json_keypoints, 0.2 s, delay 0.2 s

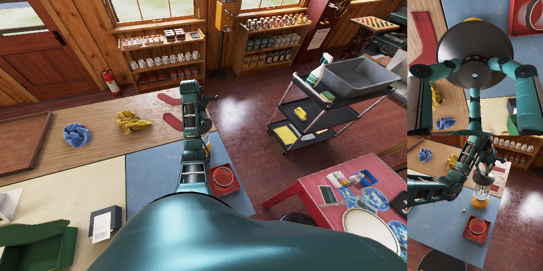R 602 -154 1133, -1 0 -100, -81 59 1, 48, tips 0 -32 152, 28 16 153, -28 16 152. Camera 100 -23 1710, 55 -18 -81, -31 -95 0
{"arm": {"points": [602.7, -155.0, 1252.6, 629.4, -174.4, 1132.4, 574.6, -134.4, 1132.9], "thumb": [0.0, -32.4, 152.1], "index": [27.5, 15.9, 152.6], "middle": [-28.2, 16.3, 151.9]}}

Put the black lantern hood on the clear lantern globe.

{"arm": {"points": [604.1, -158.3, 1252.7, 625.4, -173.8, 1132.7, 582.8, -142.1, 1132.8], "thumb": [0.0, -18.6, 147.4], "index": [8.5, 6.9, 145.6], "middle": [-12.2, 7.8, 145.9]}}
